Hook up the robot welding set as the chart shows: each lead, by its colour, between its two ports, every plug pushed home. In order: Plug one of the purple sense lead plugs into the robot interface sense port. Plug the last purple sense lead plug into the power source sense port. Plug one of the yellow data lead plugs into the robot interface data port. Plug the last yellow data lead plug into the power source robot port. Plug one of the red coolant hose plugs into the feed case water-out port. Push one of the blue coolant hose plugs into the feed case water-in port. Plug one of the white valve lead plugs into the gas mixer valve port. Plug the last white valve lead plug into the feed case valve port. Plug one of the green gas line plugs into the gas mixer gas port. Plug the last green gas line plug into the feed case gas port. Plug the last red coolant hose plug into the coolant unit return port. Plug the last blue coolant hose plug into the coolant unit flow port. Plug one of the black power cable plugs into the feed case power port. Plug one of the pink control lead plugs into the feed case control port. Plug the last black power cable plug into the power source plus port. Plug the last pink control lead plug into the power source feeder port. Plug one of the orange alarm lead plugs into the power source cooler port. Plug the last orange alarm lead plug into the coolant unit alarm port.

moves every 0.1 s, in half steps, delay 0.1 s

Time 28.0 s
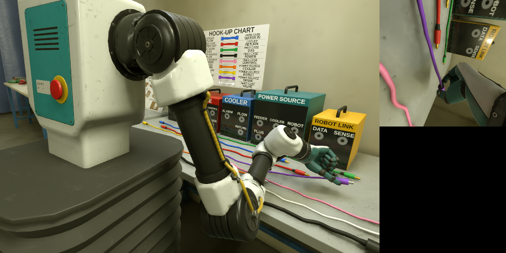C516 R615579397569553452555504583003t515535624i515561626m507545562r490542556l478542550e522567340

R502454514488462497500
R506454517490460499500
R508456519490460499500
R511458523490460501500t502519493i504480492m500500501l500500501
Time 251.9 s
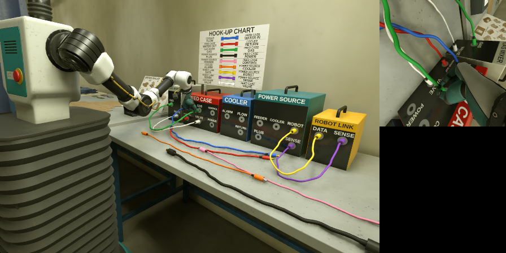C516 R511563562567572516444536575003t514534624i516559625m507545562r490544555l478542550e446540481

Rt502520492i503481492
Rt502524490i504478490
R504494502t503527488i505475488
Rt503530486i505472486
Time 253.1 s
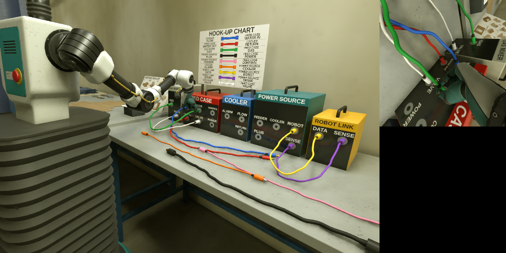C516 R513562564566573515443536574002t516535624i517559625m507545562r490543555l478542550e449536483

R517492508
R515488508
hold
R515490508
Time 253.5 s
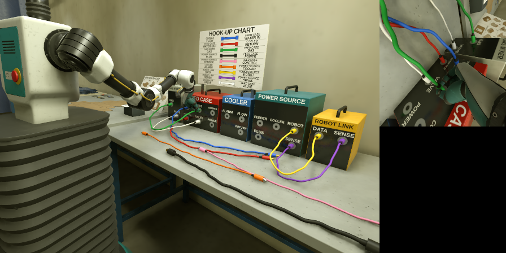C516 R514562565566573515443536574002t516535624i517559625m507545562r490543555l478542550e450535483

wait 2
R510490503
R506492501
R500492498
R495494493
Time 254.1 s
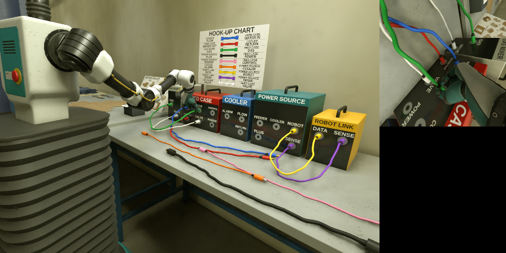C516 R514562565566573516443536574002t516535624i517559625m507545562r490543555l478542550e449535483

R491494491
R487494490
hold
R489494493
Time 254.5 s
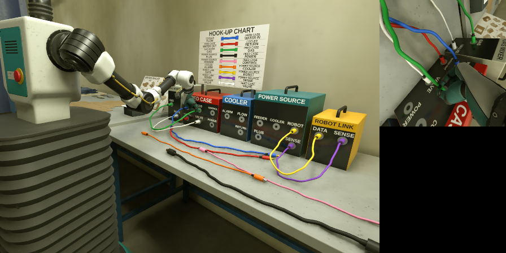C516 R513562564567572516444536575002t513535624i516559625m507545562r490543555l478542550e448538482

hold
hold
Rt509533483
R496492500
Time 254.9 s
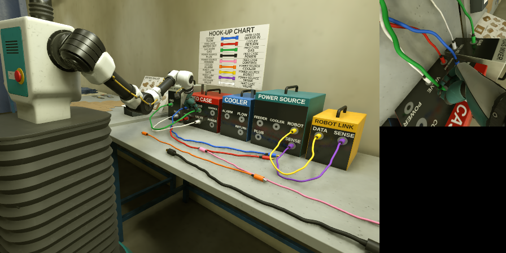C516 R513562564567572516444536575002t512535624i516559625m507545562r490543555l478542550e447538482

R509490509
R514488514
R518488514
R519490512
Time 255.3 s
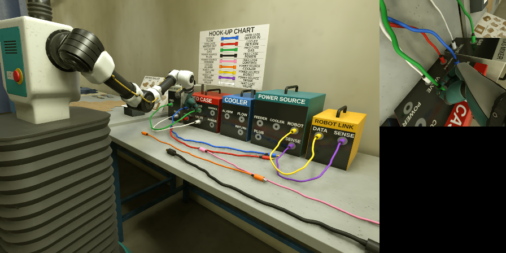C516 R513562565567573515444536574002t516535624i516559625m507545562r490543555l478542550e449536483

R517492508
R510496503t501518493i503482493
R500498496t498500500i500500501
R495500495t498498500i499502500
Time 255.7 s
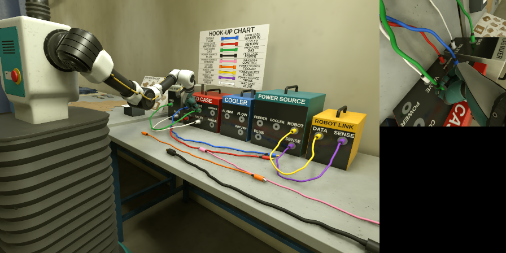C516 R514561565566573516443536574002t519534624i517559625m507545562r490543555l478542550e450534484

R493500493t498496500i499504500
Rt499495500i499505499m500499503r500499502l500499501
Rt498495500i498505500m500499506r500498506l500499503
R490490497t498498500i498502500m499500507r500499504l501498506
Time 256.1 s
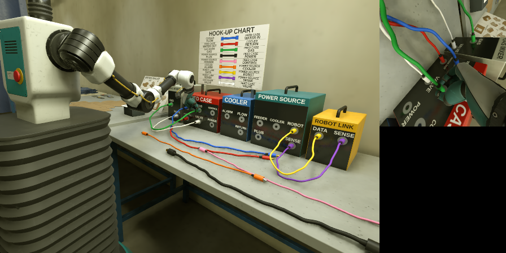C516 R514562565567572516444536575009t517530624i517563625m507545563r490543556l478542550e448537483

R486484496m499500506r500497504l501499504
R481472492m500501504r500499505l501498504
R472458485m500500502l501499503
R463442471m500500502
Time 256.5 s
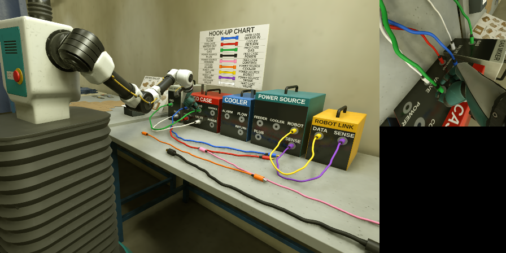C516 R512560564567572516444536575012t515528624i515566625m506544570r490539562l478540556e447537483

R457434457m500500502r500500502l500500502
R459440451
R468454460m500500502r500500501
R481472474
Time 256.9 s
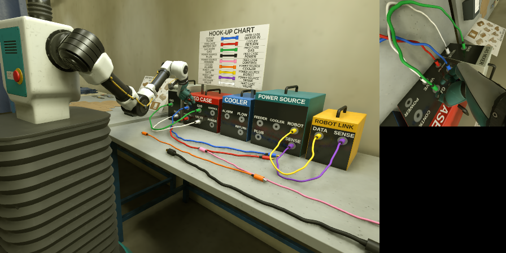C516 R505549557567572517444535575012t515528624i515566625m507544573r490540566l479539559e442541482

R491484489
hold
hold
R503498490500504500500
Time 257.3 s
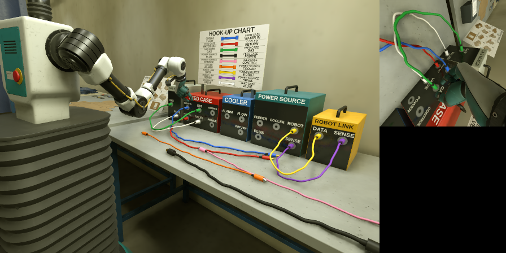C516 R503545554567572516444536575012t515528624i515566625m507544574r490540566l479539559e441541482

R513498479502506502500
R531498459504512504500
R549498443505516505500
R563500427507520507500
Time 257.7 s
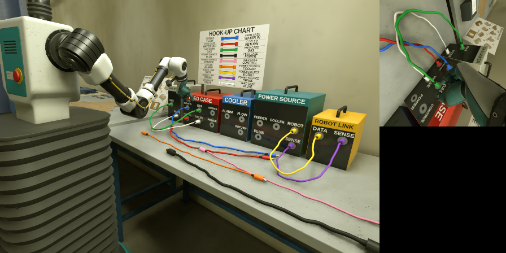C516 R505546550567573514446534577012t515528624i515566625m507544574r490540566l479539559e443543480

R570502420509522507500
R573504414509524507500
R575504414507524507500
R575504414507524509500
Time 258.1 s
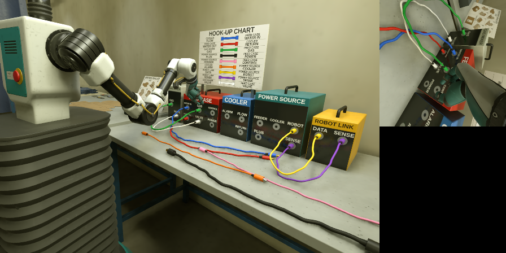C516 R519547535565575509457527586012t515528624i515566625m507544574r490540566l479539559e455548468

R574504416507524509500
R573506414509524507500
R573506414509524507500
R573508414509524507500
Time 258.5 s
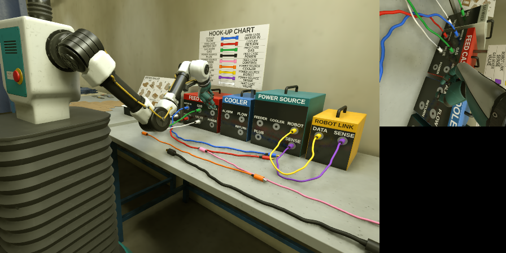C516 R534549519562579502470521593012t515528624i515566625m507544574r490540566l479539559e469550451

R575508414509524507500
R575510414507524507500
R575512414507524509500
R573514414509524509500
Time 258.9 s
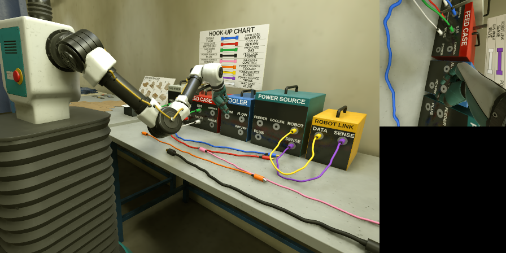C516 R548551502557582497484514598012t515528624i515566625m507544574r490540566l479539559e480546431

R573516414509524507500
R573518414509524507500
R572520416507524507500
R574524416507524507500
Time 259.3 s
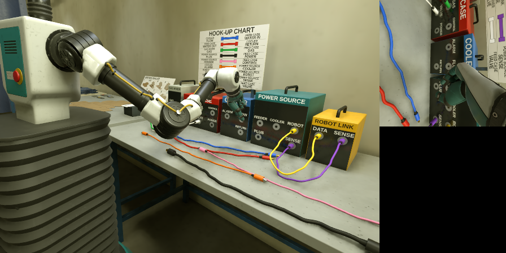C516 R563555485552585493500508600012t515528624i515566625m507544574r490540566l479539559e487539413

R572528418507524507500
R568536419509524507500
R561544425509522507500
R552550438507518505500
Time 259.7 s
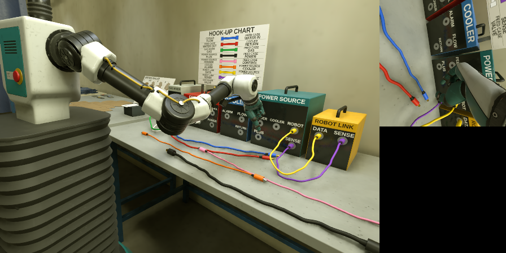C516 R577561469545589490516503599012t515528624i515566625m507544574r490540566l479539559e490532405

R540550452504516502500
R524542471502510502500
R512528483
R503514492500502500500
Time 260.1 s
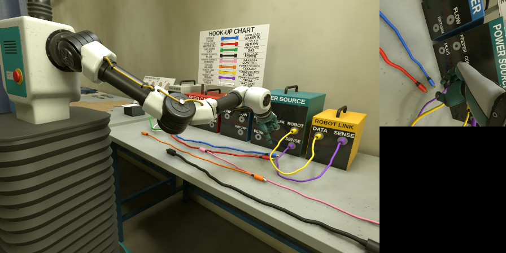C516 R586572459541591489526500597012t515528624i515566625m507544574r490540566l479539559e490532405

hold
hold
hold
R494500499499500494500
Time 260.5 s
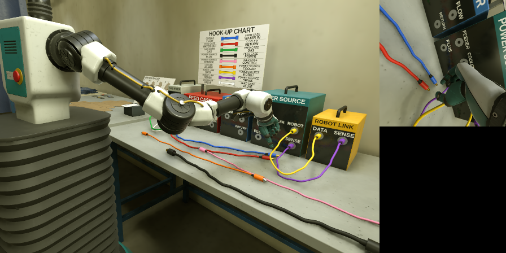C516 R587574458541591488527500596012t515528624i515566625m507544574r490540566l479539559e490533406

R490508501498500486500
R481518504493502475500
R475524505490502467500
R471530509490502463500
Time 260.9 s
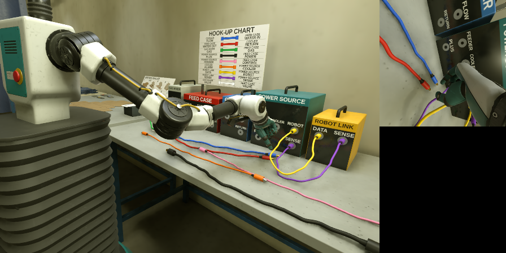C516 R585577459550585485528500596012t515528624i515566625m507544574r490540566l479539559e488535403

R473530509490502463500
R477532507492502467500
R483532506493502475500
R488534503496500485500
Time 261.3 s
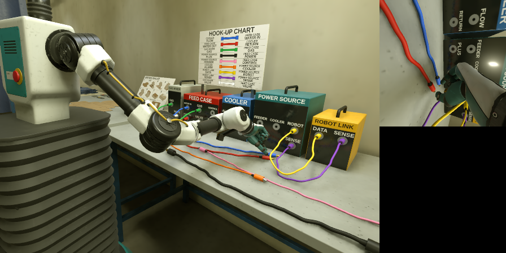C516 R582582460568570480529500596012t515528624i515566625m507544574r490540566l479539559e480544399

R494532501497500494500
R496526500
R498516500
R498506500
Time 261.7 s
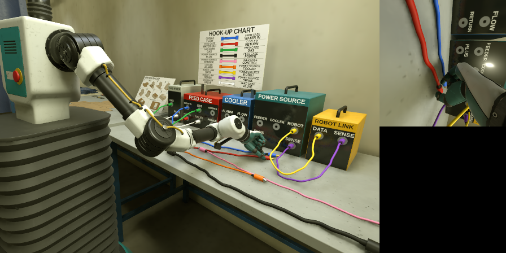C516 R581589460571567478529500596012t515528624i515566625m507544574r490540566l479539559e476549401

hold
hold
Rt501504500i501495500
hold
Rt501504500i501495500
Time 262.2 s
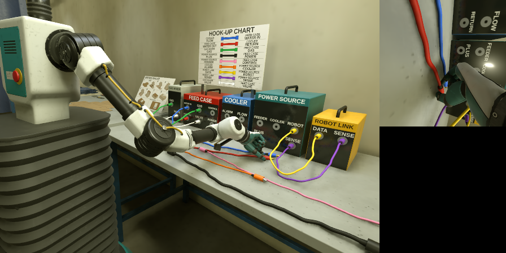C516 R581589460571567478529500596011t514529624i515565626m507544574r490540566l479539559e476550402

Rt500504500i501494500
Rt500504500i501494500
Rt500504500i501493499
R498500498500500500500t501506498i502491497
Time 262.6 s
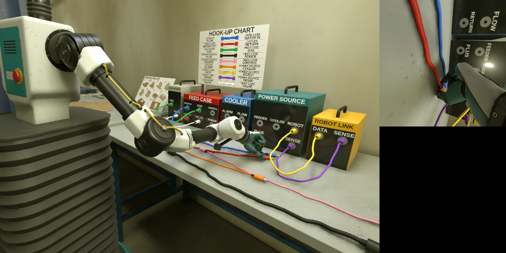C516 R581589460571567479529500596005t515533624i515561626m506544574r490540566l479539559e476550402

Rt502519493i504478491m500499498r500501498l500501498
Rt504532485i507467483m500500497r500500497l501500497
R496500498t505534483i507465481m500500497r500500497l501501497
Ri507464480m500500497r500500497l501501498
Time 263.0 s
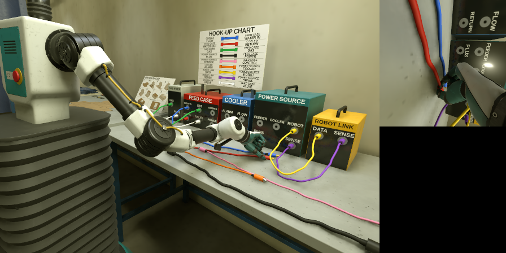C516 R581589460572567479529499596002t515535624i516559626m506544572r490540564l479539557e476549402

Rm500500497r500500497l501501498
Rt504533484m500500497r500500497l500500498
Rm500500497r500500497l500500498
hold
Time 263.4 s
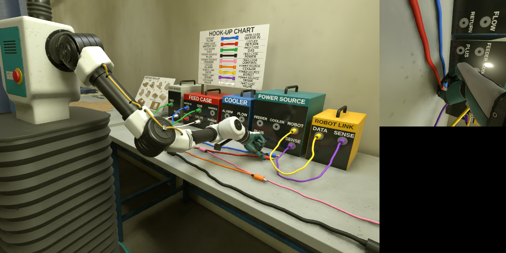C516 R581589460571567479529499596001t515535624i516559626m507544569r490540561l479540555e476550402

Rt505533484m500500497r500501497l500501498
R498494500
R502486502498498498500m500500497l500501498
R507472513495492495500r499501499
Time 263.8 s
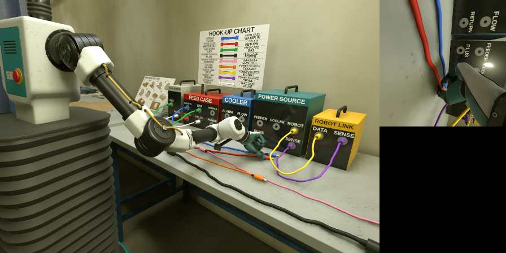C516 R581589460571567479529500596001t515535624i516559626m507544565r491541557l479541552e476549402

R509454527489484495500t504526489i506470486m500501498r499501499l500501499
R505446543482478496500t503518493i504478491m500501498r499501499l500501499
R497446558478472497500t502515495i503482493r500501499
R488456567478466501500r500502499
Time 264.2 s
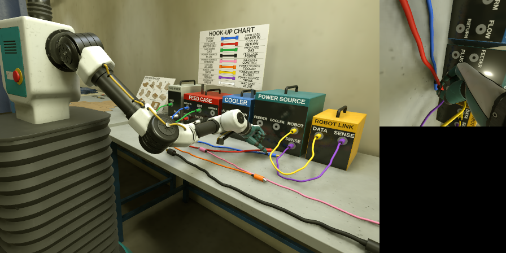C516 R583581466576563481518507598002t515535624i519559626m507545563r490542556l478542551e478548405

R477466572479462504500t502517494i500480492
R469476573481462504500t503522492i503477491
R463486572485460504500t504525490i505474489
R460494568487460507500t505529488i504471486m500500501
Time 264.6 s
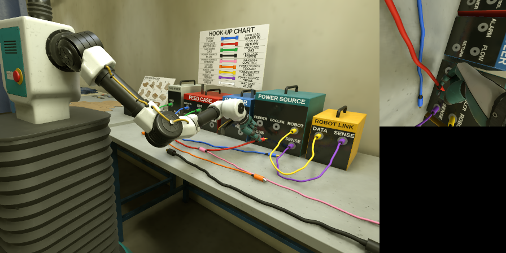C516 R579576480578562492494521598002t515534624i521558626m507545562r490543555l478542550e480547414

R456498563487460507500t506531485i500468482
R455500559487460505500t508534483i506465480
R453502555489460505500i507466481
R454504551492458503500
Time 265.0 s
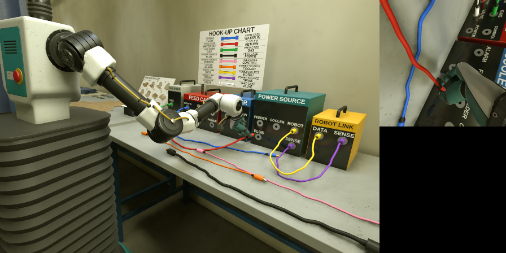C516 R571577493576565507468528590002t514535624i516558626m507545563r490543555l478542550e481547422

R456504547492458503500t508534483
R457504541492460501500
R459502537494460501500
R466504528494466501500
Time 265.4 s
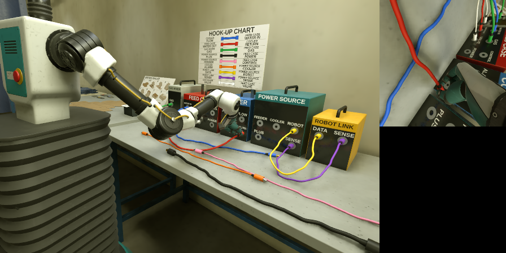C516 R563578503571566523444533576002t516534624i516558626m507545563r490543555l478542550e481547428

R476502519496476500500
R485502510498486500500t504532485i506469484
Rt503524490i505476489m500500499
R496496500t502516494i503484493
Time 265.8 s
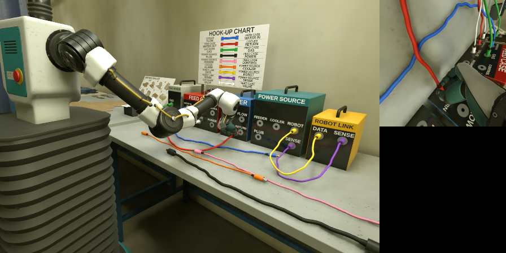C516 R559580507567567533433534566002t517534624i516558626m507545563r490543555l478542550e480546431

hold
Ri503483494
hold
R500496500498500502500
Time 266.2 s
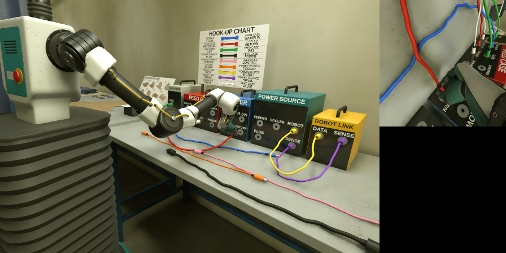C516 R558580507566567533433534566003t517534624i516559626m507545562r490543555l478542550e481546431

R504496504496502504500
R511494513493504507500
R516496518491506509500
R518492522489506511500t501517494i503482493m500500501
